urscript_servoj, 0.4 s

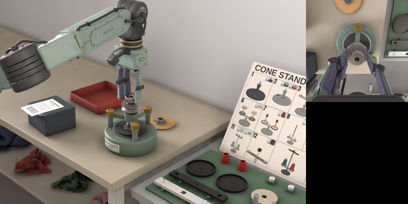R joints 105 111 -74 107 115 -98 8, 528 -318 967, 0 0 -100, -1 -100 0, 46. Torso joints 591. Base. Camera -433 -1293 1571, 67 62 -42, 69 -73 2
servoj([1.8326, 1.9371, -1.2907, 1.8747, 2.0043, -1.7109, 0.1317])
rq_move(157)
set_torso([0.591])
set_base([0.000, 0.000, 0.0000])

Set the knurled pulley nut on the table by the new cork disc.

servoj([1.8372, 1.9390, -1.2912, 1.8756, 2.0086, -1.7039, 1.0861])
